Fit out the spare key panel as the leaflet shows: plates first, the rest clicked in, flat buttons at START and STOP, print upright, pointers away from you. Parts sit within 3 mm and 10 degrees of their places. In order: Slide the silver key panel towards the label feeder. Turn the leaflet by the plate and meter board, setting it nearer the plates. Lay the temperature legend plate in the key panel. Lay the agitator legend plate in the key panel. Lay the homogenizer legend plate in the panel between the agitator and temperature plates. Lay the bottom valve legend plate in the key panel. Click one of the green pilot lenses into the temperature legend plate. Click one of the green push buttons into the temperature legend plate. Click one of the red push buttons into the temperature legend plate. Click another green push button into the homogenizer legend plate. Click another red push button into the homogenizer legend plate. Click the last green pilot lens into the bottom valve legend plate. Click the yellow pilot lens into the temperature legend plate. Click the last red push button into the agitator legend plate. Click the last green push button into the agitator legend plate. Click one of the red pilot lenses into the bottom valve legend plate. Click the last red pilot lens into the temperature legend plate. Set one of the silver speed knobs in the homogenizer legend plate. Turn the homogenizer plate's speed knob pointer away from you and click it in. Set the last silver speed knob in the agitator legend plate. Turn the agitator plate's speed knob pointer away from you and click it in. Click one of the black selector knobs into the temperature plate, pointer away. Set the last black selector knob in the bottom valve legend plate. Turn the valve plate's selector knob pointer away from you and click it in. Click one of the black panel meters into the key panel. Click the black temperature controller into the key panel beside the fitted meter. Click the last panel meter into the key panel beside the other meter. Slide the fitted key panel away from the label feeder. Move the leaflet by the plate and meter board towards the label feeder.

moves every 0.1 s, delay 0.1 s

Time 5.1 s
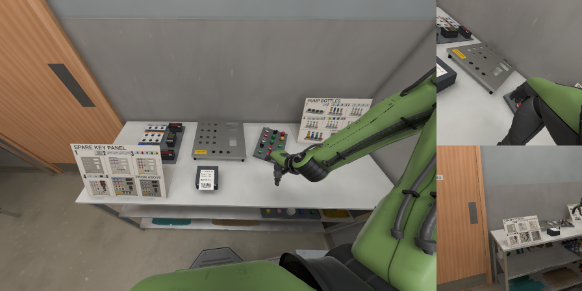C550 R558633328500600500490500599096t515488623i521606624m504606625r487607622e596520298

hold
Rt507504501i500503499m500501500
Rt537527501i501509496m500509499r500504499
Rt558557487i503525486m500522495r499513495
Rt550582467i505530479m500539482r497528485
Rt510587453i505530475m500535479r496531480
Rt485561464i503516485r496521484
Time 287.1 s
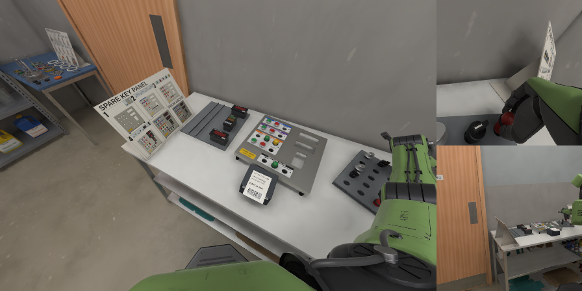C550 R698633331524597499597476497019t515528625i524562626m507563626r490541560e612584277

R499473499m499492497r500501497e501476500
R500476499e500477500
R499477500e500477500
R499477500r500501498e500477500
R499477500e500477500
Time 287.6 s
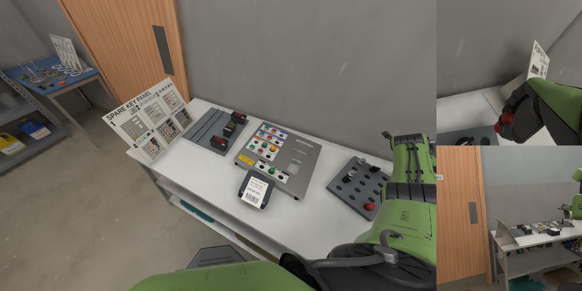C550 R698632331524597499597476497019t515528625i524562626m506562625r490542557e612585277

R499477499e500477500
R500478499e500478500
R500483500e499479500
R499490500e499487500
R499497500
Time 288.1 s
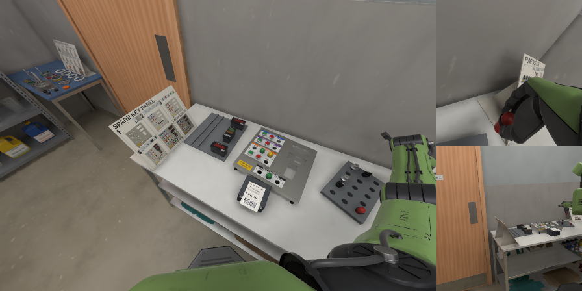C550 R698634331524597499597476498019t515528625i524562626m506562625r490542556e612585277

hold
hold
hold
hold
R490499507498498500500
R479501515496495500500
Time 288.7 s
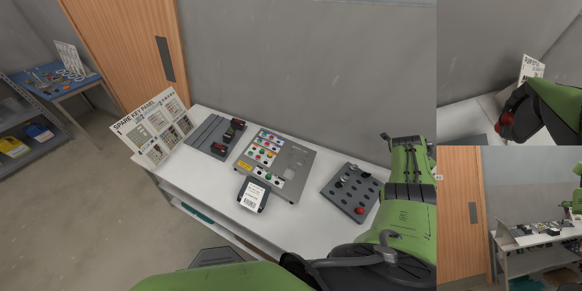C550 R698634331524597499597476498019t515528625i524562626m506562625r490542556e612584277

R467505522495492500500
R459508524494490500500
R453510524494488500500
R451509522495487500500
R449507519495487500500
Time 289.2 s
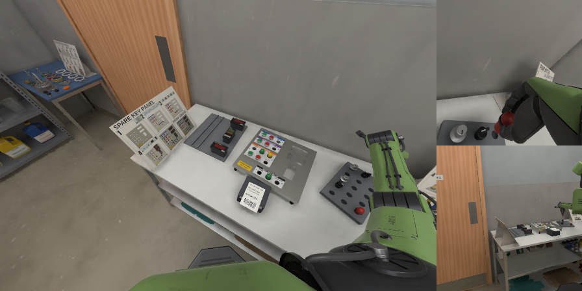C550 R678638342525597494596476517019t515528625i524562626m506562625r490542556e608594273

R448505517496486500500
R447503516497486500500
R446501514497486501500
R446500512498486501500
R446499511499485501500
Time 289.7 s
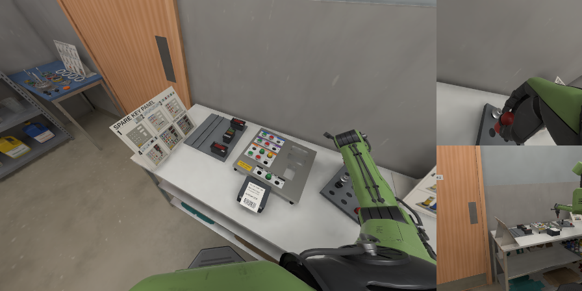C550 R653639349527596494589477539019t515528625i524562626m506562625r490542556e605601268

R446498508499485501500
R445497506500484501500
R445497504501484501500
R444496503501484502500
R444496501501484502500
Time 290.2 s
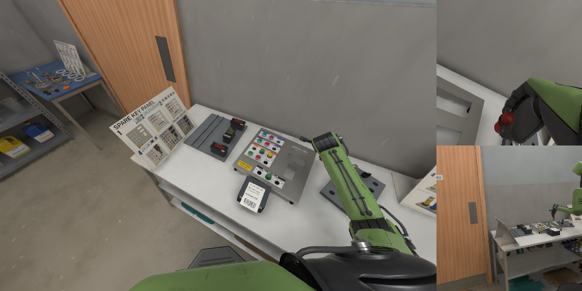C550 R625638353527596501575478563019t515528625i524562626m506562625r490542556e601608263

R444497499501484502500
R445498496501484502500
R445498495502483502500
R445499493503483503500
R445500491503483503500
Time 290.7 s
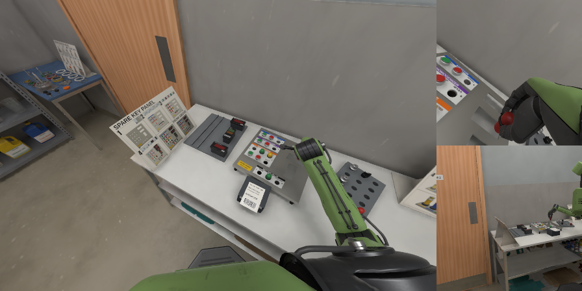C550 R596636352522597511553479582019t515528625i524562626m506562625r490542556e594617258

R446503489502483503500
R447506487502483503500
R448509486503484504500t502516495m500493497r499501500
R452512485503485504500
R459517486502487504500
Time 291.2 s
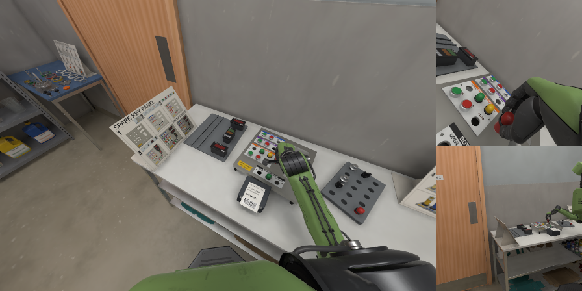C550 R568638346512597521527476593019t515528625i524562626m506562625r490543556e581627250

R467520488501490503500
R478521492500493502500
R487519495500496502500
R493512498500498501500
hold
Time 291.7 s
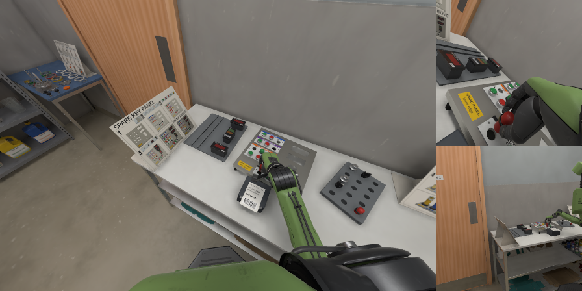C550 R553648341503597524512475596019t515528624i525562626m506563626r489543556e570632239

R499501500
hold
hold
R500502498
R501503497
R501505498500500500500
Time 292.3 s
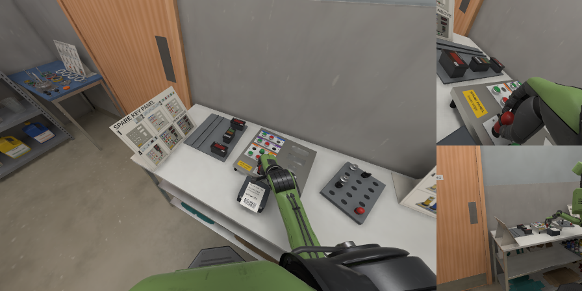C550 R553649340503597524512476596019t515528624i525562626m506563626r489543556e570632238

R500505500
R500506500
R500506500500499500500
R500506500
R500506500
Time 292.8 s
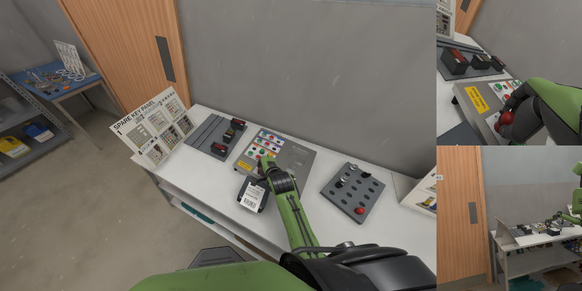C550 R553652340503597524511476596019t515528624i525562626m506563626r489543556e570632237

R500506500
R500505500
R500505500
R499504500
hold
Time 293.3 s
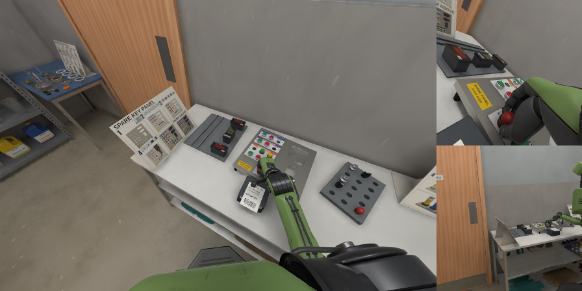C550 R553655340502597524511476596019t515528624i525562626m506563626r489543556e569632236

hold
Rt502515496i498492497
Rt501507499i499496499m500497499
R500499500t500499500i500501500m500501500
Rt500499500i500502500m500502500
Rt500498500i500503500m500503500
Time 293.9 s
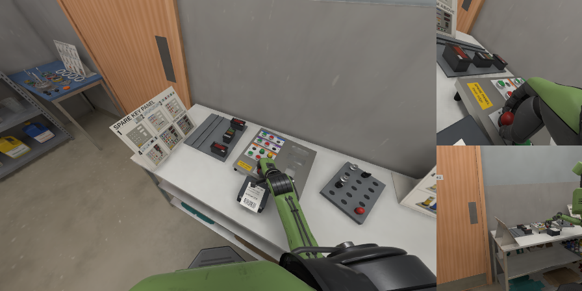C550 R553655340502597524511476596022t515527625i524563626m507564626r489543556e569632236

Rt500497500i500504500m500504500
hold
Rt500499500i500503500m500503500r500499503
Rt500501500r501498506
Rr501497507
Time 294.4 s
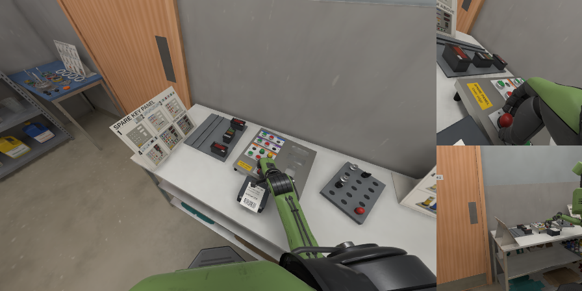C550 R553655340502597524511476596029t515524625i524568626m507568626r489543557e569632236

Ri499500500r500498506
R500496500r500499504
R500491500500500499500r500500503
R500490502496503500500
R501493504490507501500
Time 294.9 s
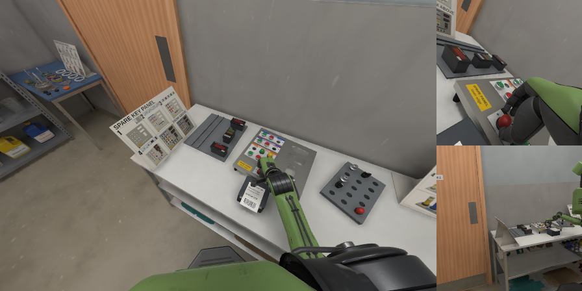C550 R553653340503597524511476596029t515525625i524568626m507569626r490540565e569632237

R501493506485510503500
R500492504483511503500
R499493502487508503500
R499496500494504501500
hold
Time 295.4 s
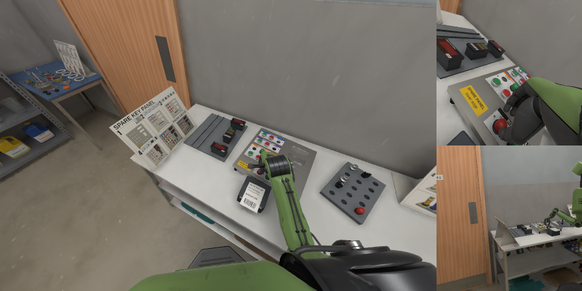C550 R553649341500600500527500596029t515525625i523568626m507569626r490540566e564633253

hold
Rt500502500i500498500m500498500
Rt500506500i500494500m500494500
R500500500500501500500i500494500
R500500500t500505500i500493500m500494500
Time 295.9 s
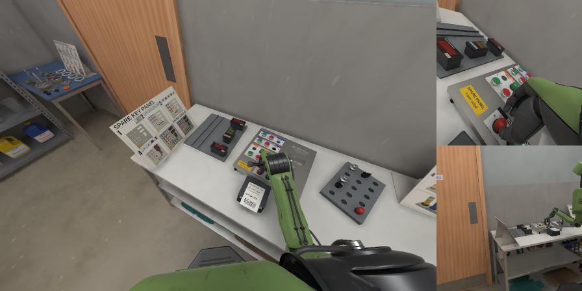C550 R553649341500600500527500596022t515529625i523565626m507565626r490540566e564633253

Rt500505500i500493500m500494500
Rt500505500i500493500m500494500
R500501500t500505500i500493500m500494500
R500502500t500505499i500493499m500494499
R500504500500500500500t500505499m500494499
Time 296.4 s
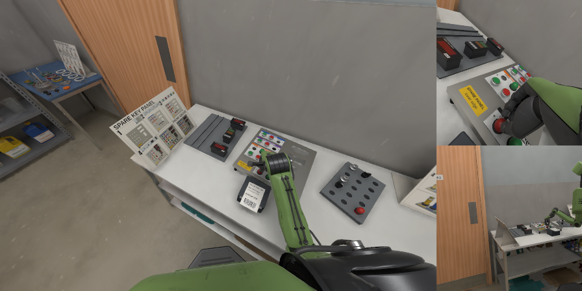C550 R553649341500600500528500596005t515536625i524555626m507556626r490540566e564633253

R500506500t500505500m500495500
R500509500500499500500
R500510500t500504500
R501513498t500504499i500498500m500499500
R501516498t500508497i499496499m500498499r500500498
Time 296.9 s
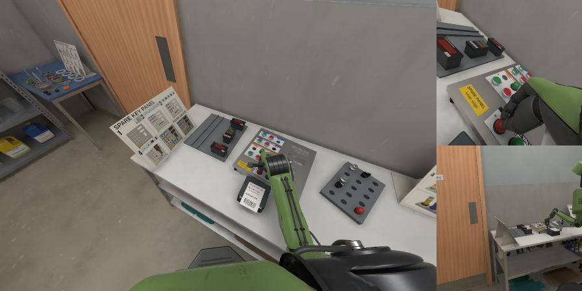C550 R553651342500600501527499596000t515539625i524551625m506549624r490540566e564633253

R501517499r500500497
R502517499498500500500
R502517499r500500497
hold
hold
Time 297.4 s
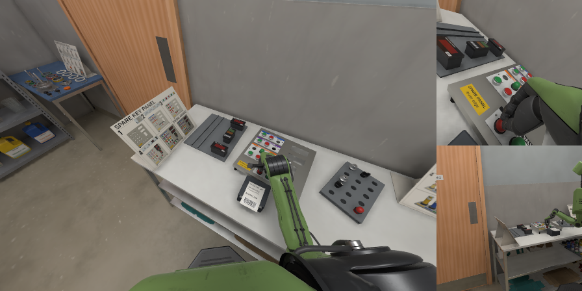C549 R553652343500600502526498597000t515539624i523549625m506549623r490540562e564633253

R502506499498501500500
R502495499498502500500
R502486500499502500500
R503478499501502499500t501506498r500501499
R513478497505502497500t500500499i500503500m500504500r500501500
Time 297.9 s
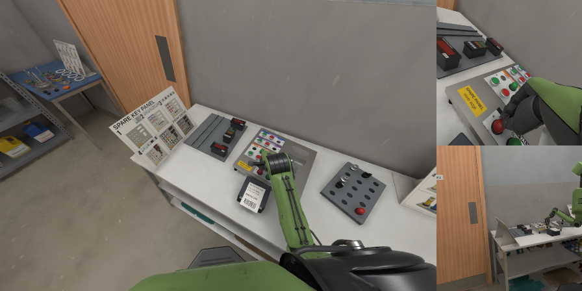C550 R553648341500600500528500596000t515541624i524550625m507550624r490540561e564633253

R526482496510502494500t500489500i502512500m501514501r500500503
R539490497513500492500t500482500i501516500m501521501r500499505
R547496499515498490500t500483501i500519500m500518501
R547500500515495491500m499510500
R545501501513492492500r500500501
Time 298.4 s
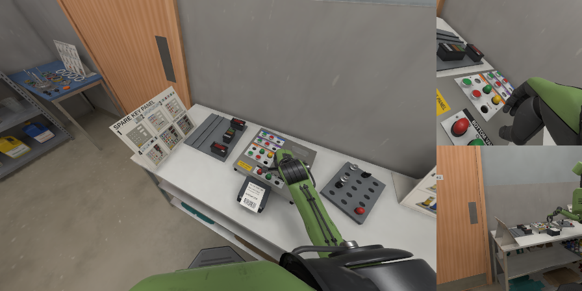C550 R574642341514596523525474593032t515524624i524570625m507571625r490540566e590622242

R542502502510489493500t500498500
R540504504507488495500
R538506505504487496500
R538506505501486497500
R538507504499486498500
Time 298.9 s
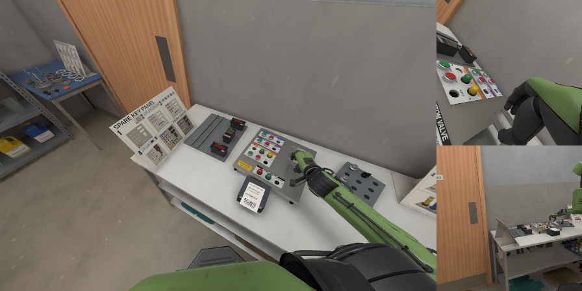C550 R595644343516592537501462593035t515522624i524572625m506572625r490540566e618591237

R540507503497487499500
R542507501495487500500
R543505498493487500500
R543504495492488500500
R543502491491488500500
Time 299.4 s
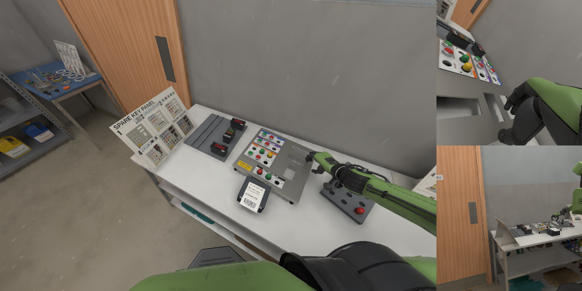C550 R617647343508595531479471593035t515522624i524572625m506572625r490540566e626566246

R544500487491488500500
R544499481490489500500
R543500474490489499500
R541499468490488499500
R537500462490488500500
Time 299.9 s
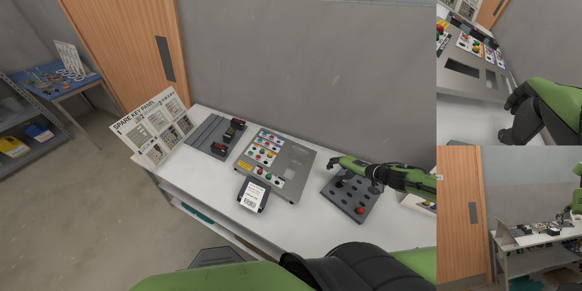C550 R640647331504599515459488590035t515522624i524572625m506572625r490540566e626556254

R533501456490489500500
R528504452491490501500
R522507451493492501500
R516510454495495501500
R510511461496497501500
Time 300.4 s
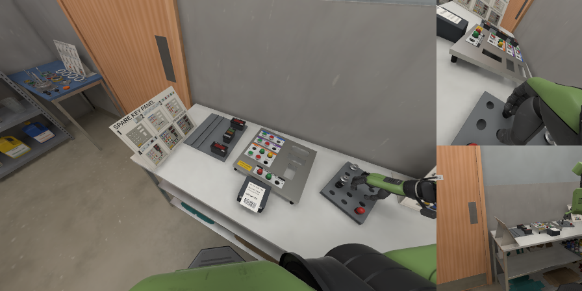C550 R654650306500600502445499583035t515522624i524572625m506572625r490540566e627558251

R504513471498500501500
R499513482499503501500
R498509491
hold
hold
